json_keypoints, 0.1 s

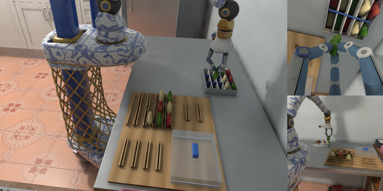R 577 -138 140, 5 0 -100, 97 -24 5, 11, tips 0 -15 146, 12 7 147, -12 6 146. Base. Camera 354 -1044 629, -10 80 -60, 99 13 2
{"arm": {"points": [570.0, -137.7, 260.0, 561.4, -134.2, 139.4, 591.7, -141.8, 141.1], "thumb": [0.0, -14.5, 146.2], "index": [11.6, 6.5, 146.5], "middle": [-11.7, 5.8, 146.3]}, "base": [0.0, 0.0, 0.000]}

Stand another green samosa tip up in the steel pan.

{"arm": {"points": [579.5, -112.6, 259.8, 577.0, -110.8, 139.4, 596.9, -112.3, 140.7], "thumb": [0.0, -10.7, 144.4], "index": [9.3, 3.8, 145.2], "middle": [-8.7, 2.9, 144.4]}, "base": [-0.1, -0.1, 0.000]}
